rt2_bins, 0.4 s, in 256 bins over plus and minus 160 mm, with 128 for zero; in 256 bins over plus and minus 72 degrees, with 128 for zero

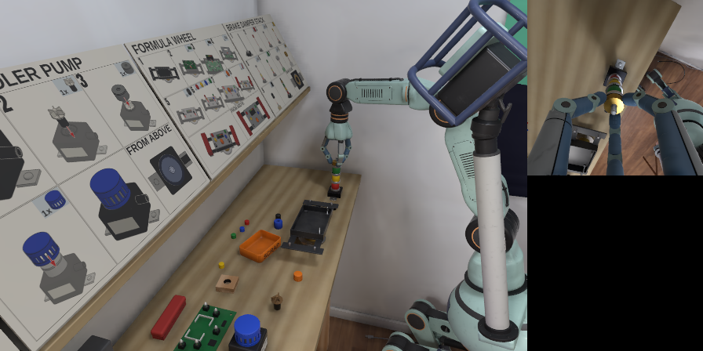R 497 10 135, 0 1 -100, -98 -22 0, 27, tips 0 -23 147, 18 10 145, -19 10 146. Base. Camera -139 1116 691, 60 -67 -43, -76 -65 -4

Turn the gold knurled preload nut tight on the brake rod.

0 128 128 128 128 128 128 191 128 126 128 130 129 129 126 129 128 128 128 128
